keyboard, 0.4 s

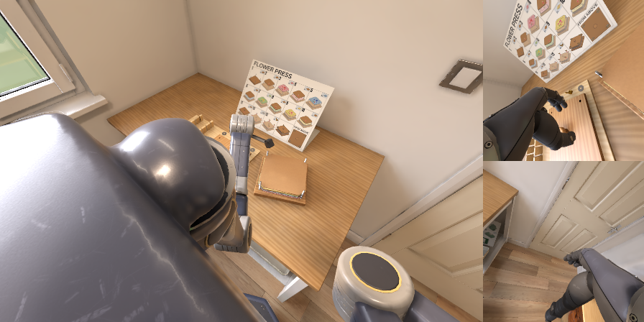R 465 453 -89, 0 100 0, 85 0 53, 96, tips 15 -12 123, 21 106 124, 4 106 125, -13 107 122, -28 104 102. L -11 602 573, -30 95 4, -32 -6 -94, 50, tips 15 -15 125, 24 -79 125, 6 -80 125, -10 -40 66, -21 -39 60. Base. Head 58 50. Camera 1507, 0 77 64, 100 0 0

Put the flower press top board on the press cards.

L> a67 f9 w27 i1 q20 l14
